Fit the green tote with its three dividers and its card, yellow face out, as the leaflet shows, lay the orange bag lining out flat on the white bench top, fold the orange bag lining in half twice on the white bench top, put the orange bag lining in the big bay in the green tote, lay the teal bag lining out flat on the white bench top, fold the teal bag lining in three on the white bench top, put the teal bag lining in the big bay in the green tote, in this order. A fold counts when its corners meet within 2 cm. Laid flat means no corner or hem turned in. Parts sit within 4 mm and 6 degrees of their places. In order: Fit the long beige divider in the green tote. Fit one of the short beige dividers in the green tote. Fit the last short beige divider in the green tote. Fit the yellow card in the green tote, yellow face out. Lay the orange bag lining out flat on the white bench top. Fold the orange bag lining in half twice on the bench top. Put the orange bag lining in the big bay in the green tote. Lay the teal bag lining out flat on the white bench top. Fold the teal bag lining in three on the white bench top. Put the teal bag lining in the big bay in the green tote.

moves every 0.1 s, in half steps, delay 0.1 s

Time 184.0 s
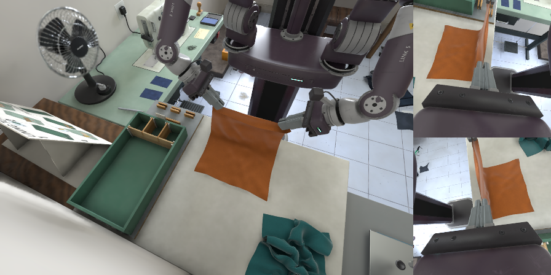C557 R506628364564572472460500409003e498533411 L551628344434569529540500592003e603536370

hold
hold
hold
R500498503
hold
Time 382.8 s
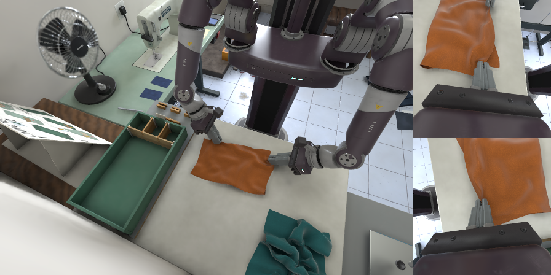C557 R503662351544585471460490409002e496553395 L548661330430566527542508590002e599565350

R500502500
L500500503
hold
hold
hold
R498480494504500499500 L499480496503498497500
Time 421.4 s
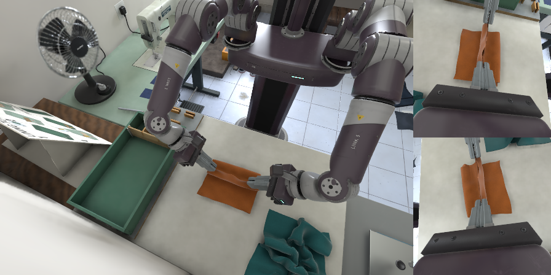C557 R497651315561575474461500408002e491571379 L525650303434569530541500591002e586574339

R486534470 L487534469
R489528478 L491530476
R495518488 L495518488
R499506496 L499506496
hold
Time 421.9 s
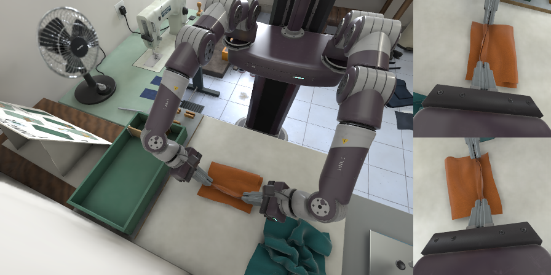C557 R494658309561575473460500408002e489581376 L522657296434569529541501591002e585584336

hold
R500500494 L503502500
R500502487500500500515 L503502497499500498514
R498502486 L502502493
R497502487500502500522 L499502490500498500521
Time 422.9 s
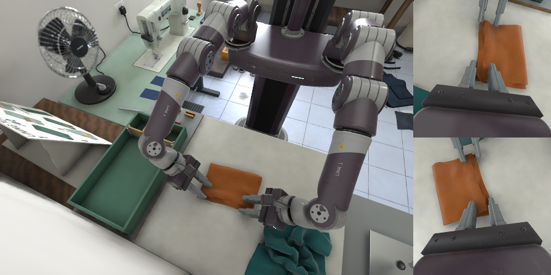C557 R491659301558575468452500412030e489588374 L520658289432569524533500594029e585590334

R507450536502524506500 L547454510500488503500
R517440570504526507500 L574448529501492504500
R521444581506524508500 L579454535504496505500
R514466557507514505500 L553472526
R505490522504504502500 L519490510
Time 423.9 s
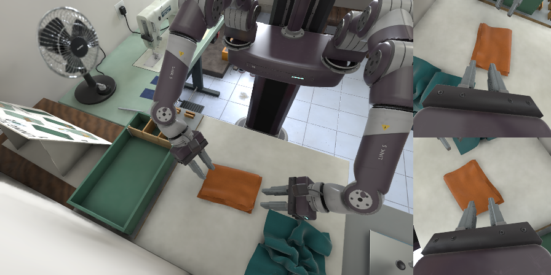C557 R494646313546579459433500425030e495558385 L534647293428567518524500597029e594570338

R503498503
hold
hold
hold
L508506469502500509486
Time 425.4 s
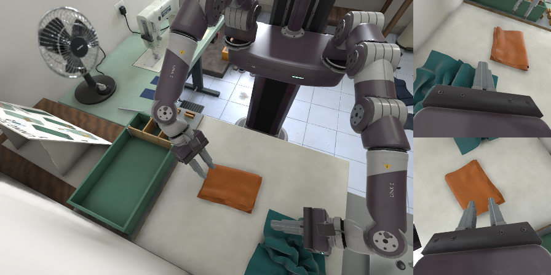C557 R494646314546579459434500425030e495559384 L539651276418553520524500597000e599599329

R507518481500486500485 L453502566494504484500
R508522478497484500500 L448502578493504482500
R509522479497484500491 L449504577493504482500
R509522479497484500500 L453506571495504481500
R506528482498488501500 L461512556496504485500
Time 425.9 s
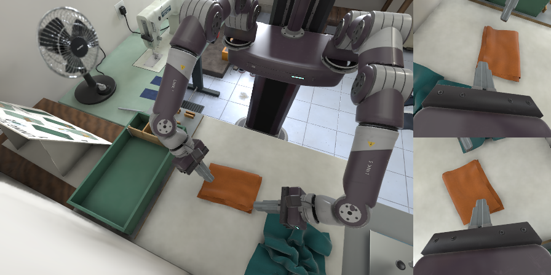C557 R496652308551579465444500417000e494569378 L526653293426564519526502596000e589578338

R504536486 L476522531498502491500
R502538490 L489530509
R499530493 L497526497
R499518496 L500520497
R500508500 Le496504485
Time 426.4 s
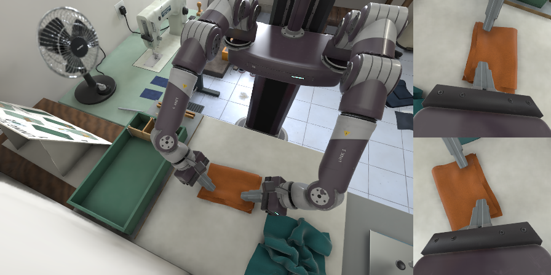C557 R496660304552579467447500415000e493578375 L522659297430569519527501596000e586581338

hold
R500498503
hold
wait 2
R500498500
hold
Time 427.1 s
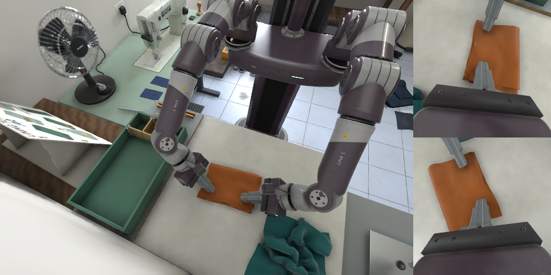C557 R496661304552579467447499415000e493579375 L522660297430568519527501596000e585580338

hold
hold
R497498500 L500500497
R492500499 L499500490
R489500499 L500498487
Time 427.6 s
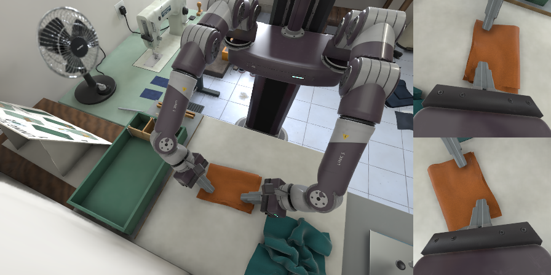C557 R495661304552579467447499415000e493580375 L521660296430568519528501596000e585581337

R490498498 L500500487
R494498500 L502500493
hold
hold
hold
R501478504500506500500 L503494495500496500500
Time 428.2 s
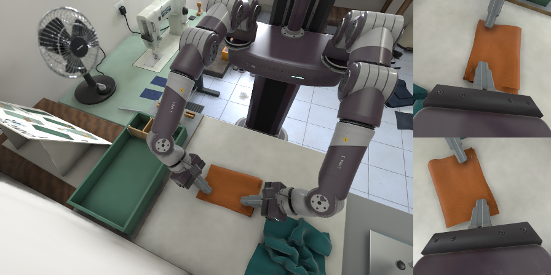C557 R493661303552579467447499415000e492581375 L521660295430568519527501596000e585583337

R501460507503514500510 L505490488500494500500
R501462510504528502509 L507490481500494500500
R501478510507540502516 L509494477
R500484513507546502500 L511498473
R500486516507548505523 L511500473
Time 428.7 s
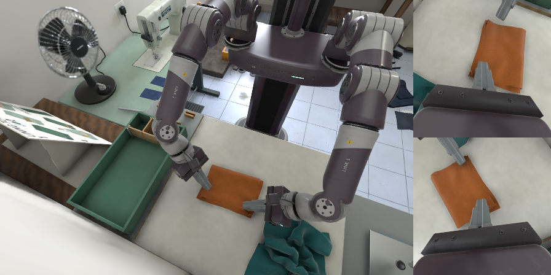C557 R493654305540581457426502433010e495566380 L523659289429568517524501597000e587585335

R497486518507548505500 L509502479
R497486518507548505508 L507500484
R498486520507548505500 L509486489498500501500
R498486520508548504507 L516470491500500506500
R500486521508546504500 L537466488502500512500
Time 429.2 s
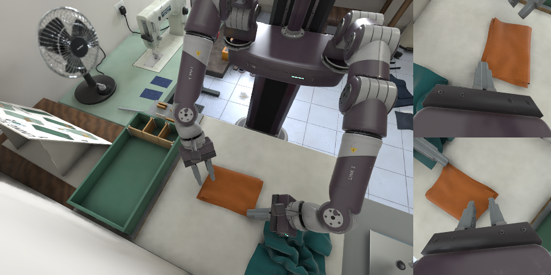C557 R492651310516585449404502472038e503554385 L526657284428567517525501597000e589588333

R498488520507544505500 L554474481504500515500
R500492513503528503500 L565476474504500517500
R501496504501510502500 L562480477504500517500
L538486486503500513500
R500500503
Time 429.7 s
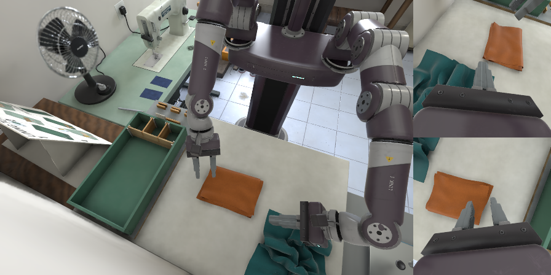C557 R492650312504586450400500493038e507549386 L540651278420556519524502597000e599592330

hold
hold
hold
hold
R510498512496470498500 L496494535498504494515
R521498524489438496500 L490492566498510488530
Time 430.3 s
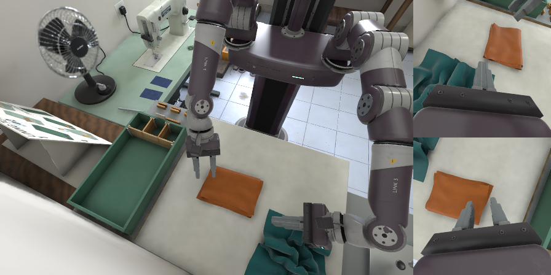C557 R492650312505586450400500490038e506550387 L540651279420556520525501597000e599589330

R521494532485424494500 L487488584497512484500
R521496532486424493503 L484492584497512484506
R522500529491422492500 L483496582497510487500
R522504529492422491500 L480500582498508488507
R520506530492422491500 L479500583498508491500
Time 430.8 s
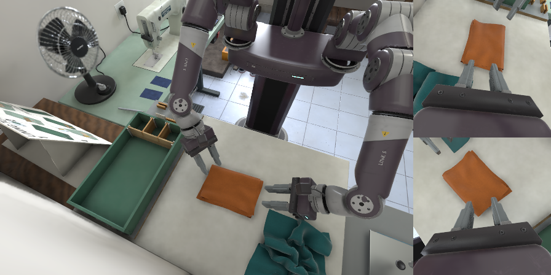C557 R498650319542580458428500430041e497557388 L535650299428566524532501595043e593569339

R517506530494428492500 L480502579498508491500
R512504521498454494500 L488500552
R505500509499482496503 L497498521500502497500
L502498506
hold
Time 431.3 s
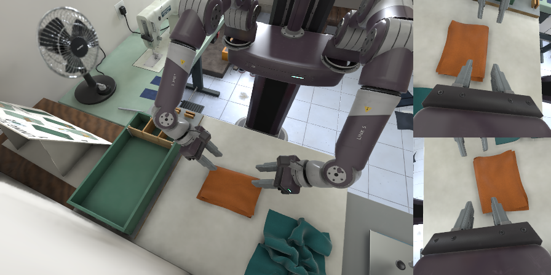C557 R501651324560576477463500407044e494564384 L532651312433570525535501594043e590563344

Le497500490
hold
hold
hold
R513512494501506504467 L516496484501492504489
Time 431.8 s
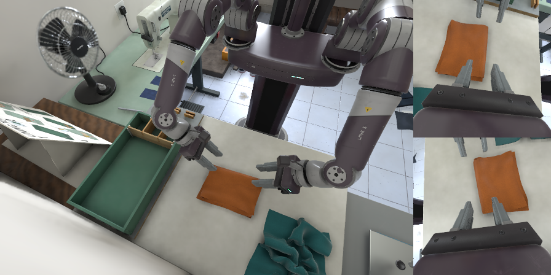C557 R501651324560576476463500407044e494564384 L532651312433570525536500593043e590563344

R521526485501512507460 L530494464502486509478
R519530479501514507460 L541494455502482509500
R507526474500512506460 L541494455502482509490
R494522471500510503500 L539492457502482509500
R484518469498510501465 L536492456502482509489
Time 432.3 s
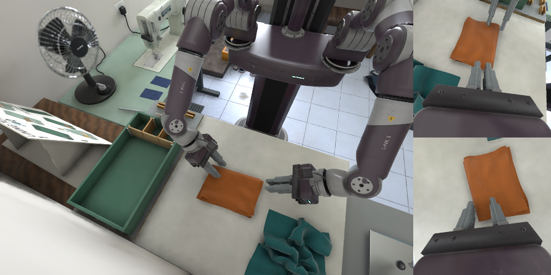C557 R503658318554579472454499411005e496568381 L541649301425564516522500598011e598565340

R479512468497510500500 L536494456502482509500
R476504468498508501500 L536492459502484509500
R476500468500506500500 L523496475501490507500
R476500468500506500500 L508496491500494503500
R473500471498508501500
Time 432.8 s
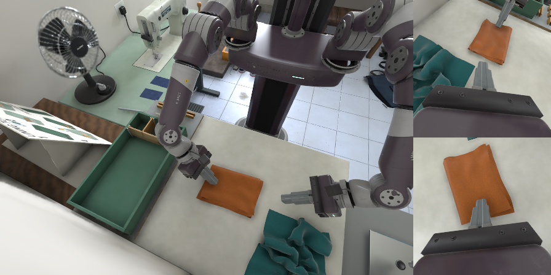C557 R497660309552579468448500414000e494575378 L548648292419558508510500599000e604568338

R473498471497510500500
R474498472497512500500
R472498474498512501500
R472498474500510500500
R475494477500512500510
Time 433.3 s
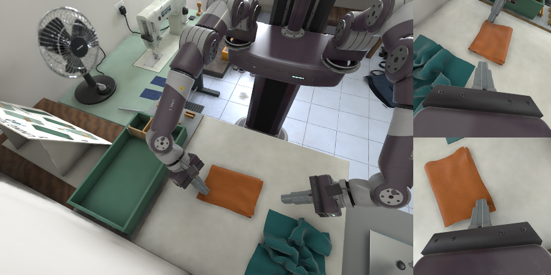C557 R490660301549579463441499420000e491582376 L548648292419559508510500600000e604568338

R484478487498520501506
R494460500500528503507
R505460519505544503500
R513472534508558504513 L503498503
R515480542511564504500
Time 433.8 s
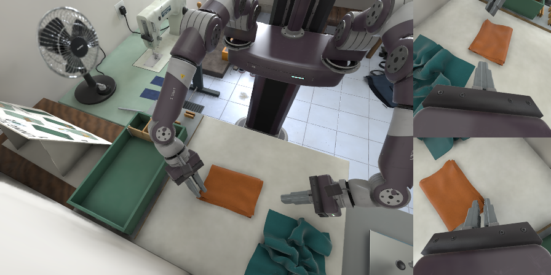C557 R489654302533581452418500443026e496567380 L548648292419559508510500599000e604568338

R516482544512566505512
R516484544512566505500
R515484542511560504500
R509488529508538504500
hold
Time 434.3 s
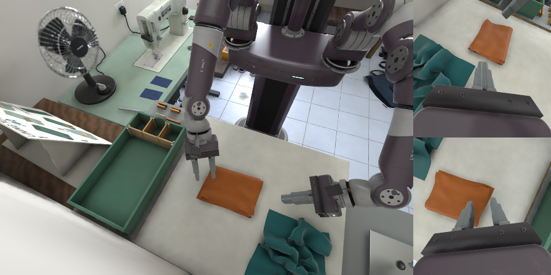C557 R492650312504586449400500492038e507550387 L548648292419559508510500599000e604568338

R503500503
R501502502500500500500
hold
hold
R500516497502504493500
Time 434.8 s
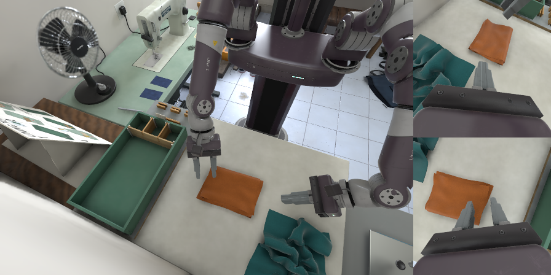C557 R492650312503586450400499493038e508550387 L548648292419559508510500600000e604568338

R499534490506506485503
R497542487506508482500
R497540487504508483500
R499530493502506490500
R502520499
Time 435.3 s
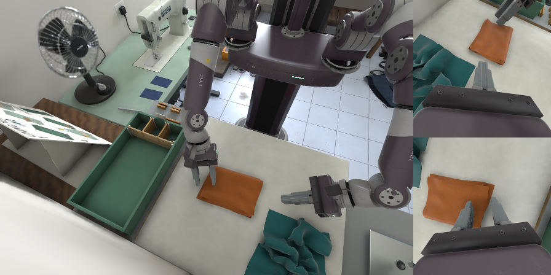C557 R492660309511588454401512500041e504559381 L548649292420559508510500600000e604568338

R501516502
R500516503
R500510503
hold
hold
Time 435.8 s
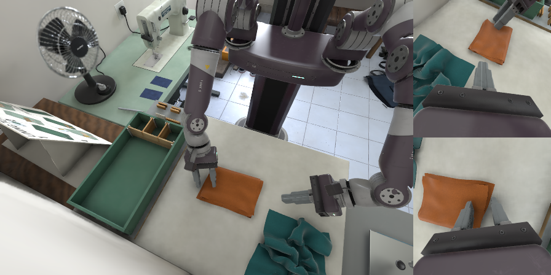C557 R492662309510588453401512500041e504561380 L548648292419559508510500600000e604568338

hold
R500504503500500497496
R503504503
R505504503502498496493
R507504502500498494500
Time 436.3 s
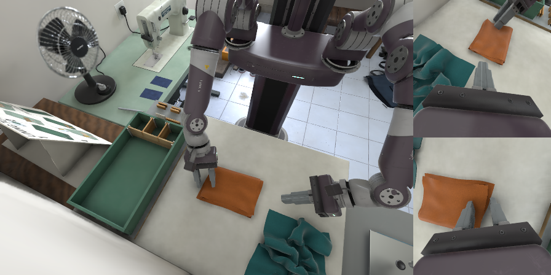C557 R492662309511588453401513500033e503561380 L548648292419559508510500600000e604568338

R507504502500500494495
R510504502500500494500
R510504502500500494500
R510504502499500493500
R510504502500500497496
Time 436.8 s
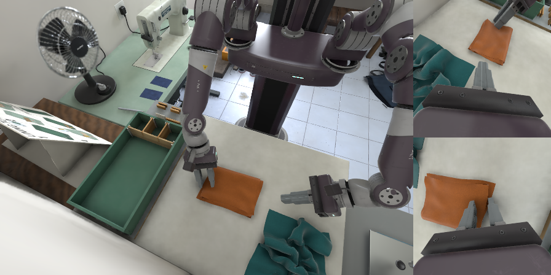C557 R493662309514587453401516500028e503561380 L548648292420559508510500600000e604568338

R511502501502498512500
R511500501502498527495
R510496502500500534500
R508494504498500535500
R506494500498500523500
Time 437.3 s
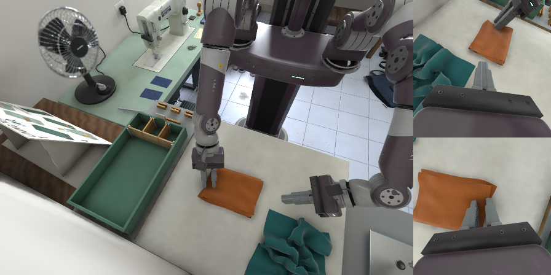C557 R495662309495588454400494500020e510557378 L548648292419559508510500600000e604568338

hold
hold
hold
hold
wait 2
R498500504
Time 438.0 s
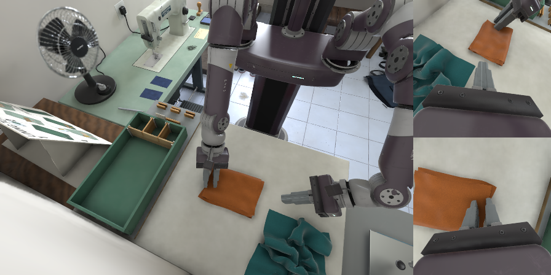C557 R495661309492588453400490500020e511556377 L548648292419559508510500600000e604568338

hold
hold
hold
R498496504498500486514
R497492503496500470500
R497488500493500467512
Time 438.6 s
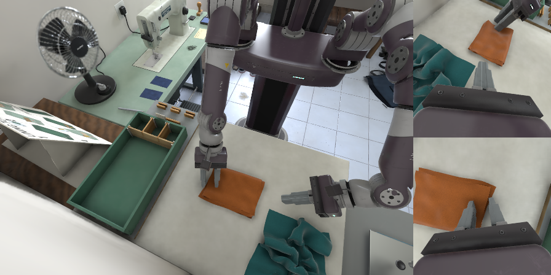C557 R495661309500588452400500500034e509558381 L548649292419559508510500600000e604568338

R494490500
R492496499
R494504500
R498508501
R500510503
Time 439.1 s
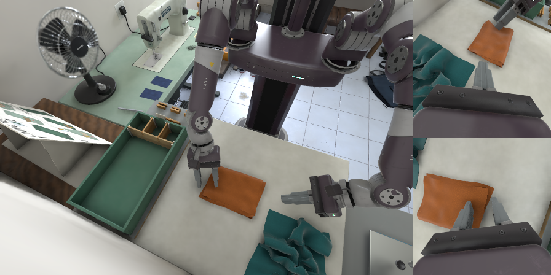C557 R493661309507587451400508500044e506561382 L548649292419559508510500600000e604568338

R500510503
R500508503
hold
hold
R503504503500500497495
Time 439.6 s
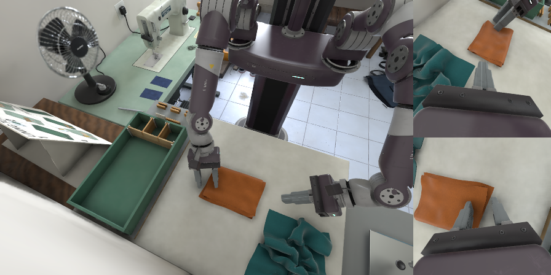C557 R493662309507586450400508500044e506562382 L548648292419559508510500600000e604568338

R505504503500500497489
R507504502500500497500
R508504501499500496494
R510504502500498494500
R510504502500498494497
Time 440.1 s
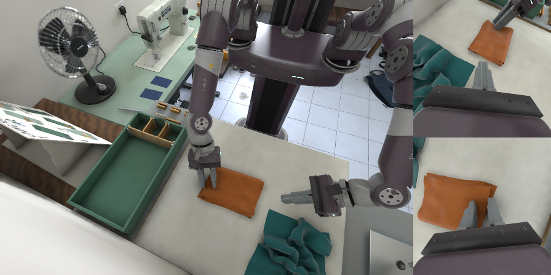C557 R494662309509586450401510500027e506562382 L548648292419559508510500600000e604568338

R510504502500500494500
R510504502500500497497
R511502501500500513500
R511500501500500531495
R510498502499500543500
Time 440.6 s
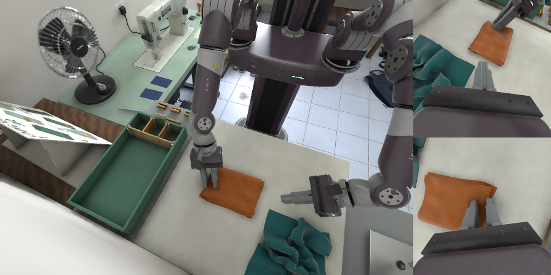C557 R496662309501587450400501500017e509560382 L548648292419559508510500600000e604568338

R510498502499498543500
R508498504500498528500
hold
hold
hold
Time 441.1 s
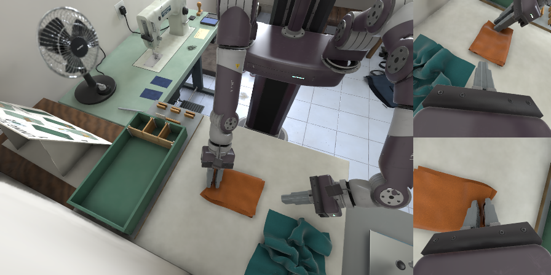C557 R497661309484585450402481499017e515556378 L548649292419559508510500600000e604568338

hold
R503504503499500490494
R505506503500500479492
R504506505501500467500
R504504505502500465495
R504500505501500476500
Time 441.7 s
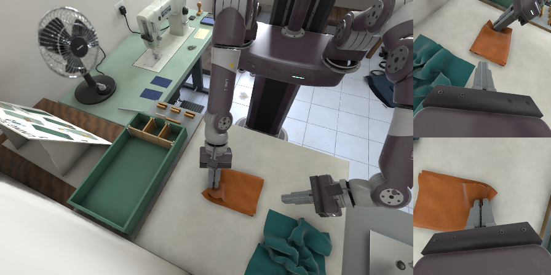C557 R497662309498587450400497500003e511560382 L548648292419559508510500600000e604568338

R503500503501500489500
R503498503
hold
R501498502
hold
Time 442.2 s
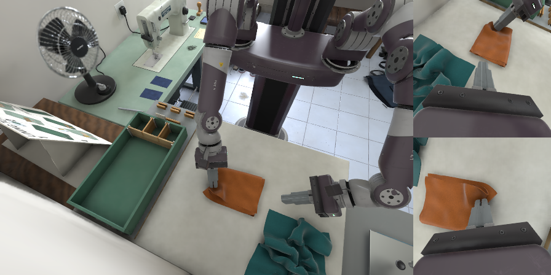C557 R498662309505587451400505500003e510561383 L548648292419559508510500600000e604568338

hold
R497492503500500506500
R494486502499500511500
R490488503
R485492504500500503514
R485496504
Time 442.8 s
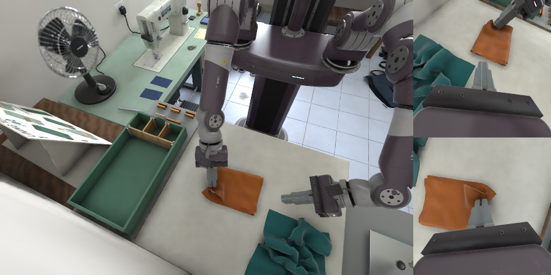C557 R496660309500587450400500500017e510558383 L548648292419559508510500600000e604568338

R485498504500500500512
R483500504
R477500504
R470498504499494498500
R468490506497486500500
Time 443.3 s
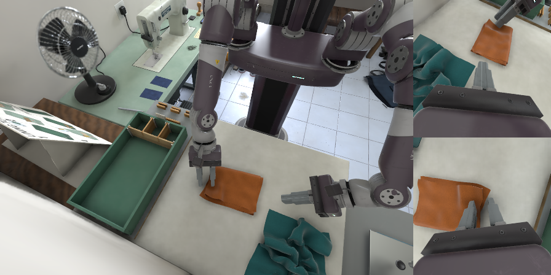C557 R491660309501587450400500498029e507559383 L548648292419559508510500600000e604568338

R485472510494472500500
R512456514490456498500
R534456519489444496500
R549464524491436495500
R557474528491432495500
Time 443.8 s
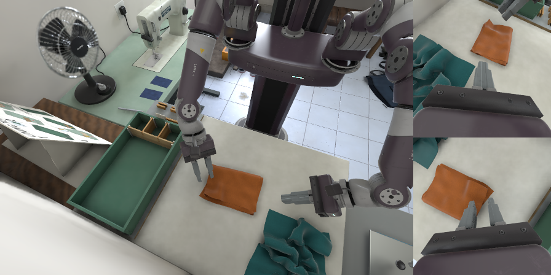C557 R494651313524583449409500458029e503558390 L548648292419559508510500600000e604568338

R562480527492430494509
R566488523495430494500
R572496520497430497508
R577504517497430497500
R571506513499434496500
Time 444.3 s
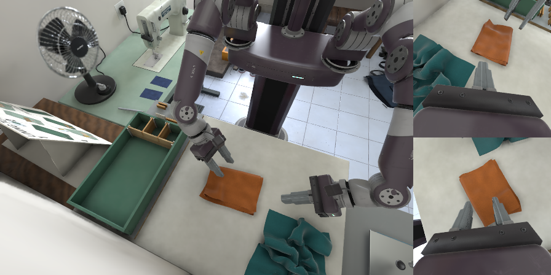C557 R512649318553579470451500413046e503562386 L548648292419559508510500600000e604568338

R546506508500458497500
R518502506
hold
hold
R511524501490496503500
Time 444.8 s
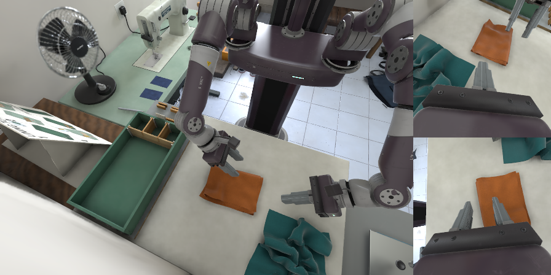C557 R518650319558579480468500405046e505565383 L548648292419559508510500600000e604568338

R518548500481492505500
R514548501485494504500
R507534502
R501526502
R500524503
